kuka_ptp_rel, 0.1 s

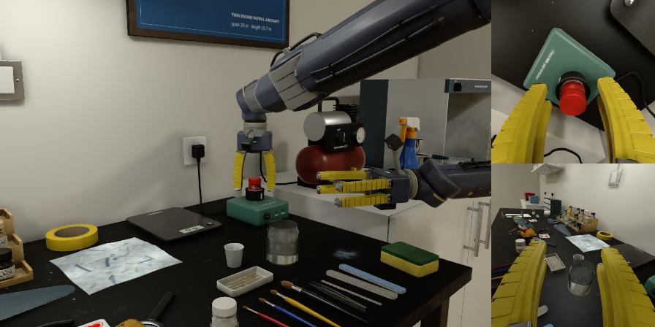R joints 39 14 -82 96 98 1 122, 455 251 908, 21 98 0, 98 -21 0, 75. L joints 68 14 -61 34 91 -103 -164, 785 256 839, 0 0 -100, 52 85 0, 69. Camera -200 731 1104, 90 -41 -18, -41 -91 0

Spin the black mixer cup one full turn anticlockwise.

R: PTP_REL {A1 0.05, A2 -0.01, A3 -0.07, A4 -0.01, A5 0.01, A6 0.06, A7 -0.01}
R: GRIP(74.9)
L: PTP_REL {A1 -0.44, A2 0.17, A3 0.05, A4 0.20, A5 -0.40, A6 0.95, A7 -1.27}
L: GRIP(68.5)
